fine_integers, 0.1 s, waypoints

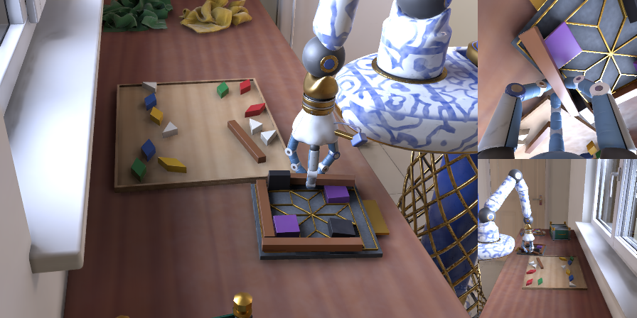R 318 170 35, 0 1 -100, 97 23 1, 21, tips 0 -17 145, 18 10 146, -16 6 144. Base. Camera 640 1050 667, -17 -82 -54, -98 18 3
31802,16957,3516,-19421,-24626,-217,2063,0,-1679,14547,1836,971,14559,-1635,591,14440,0,0,0

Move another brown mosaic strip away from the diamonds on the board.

31621,15973,5016,-20419,-23716,-62,674,0,-1422,14454,1368,405,14366,-939,994,14291,-19,-1,-4
